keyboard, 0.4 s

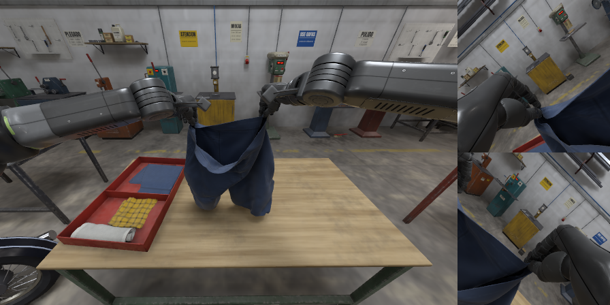R 114 161 479, -9 87 49, -32 -49 81, 0, tips 13 47 123, 22 50 126, 3 50 127, -13 47 122, -28 49 109. L -127 197 513, 5 87 50, -8 50 -86, 0, tips 15 -45 125, 20 -59 126, 2 -49 125, -13 -47 121, -28 -49 109. Base. Camera 1496, 0 54 84, 100 0 0

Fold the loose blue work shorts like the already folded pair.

R> a27 r54 i3 L> d19 f30 s7 e5 j2
